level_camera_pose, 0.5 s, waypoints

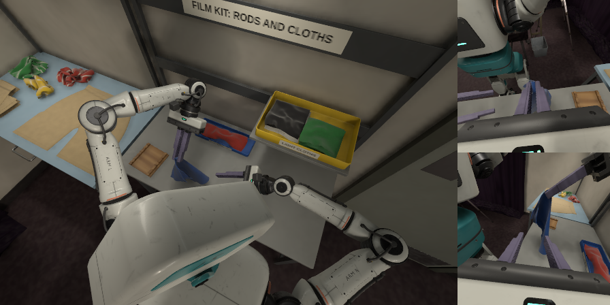R -51 758 294, -88 42 20, 22 0 97, 56. L -196 681 366, -31 71 -64, -90 0 44, 11. Base. Camera 973, -1 87 49, 100 1 0
R487689323412542520522500597056 L451670341469571436410500544011 B500500500

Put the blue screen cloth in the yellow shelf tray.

R462691327 L451670341469571436410500544006
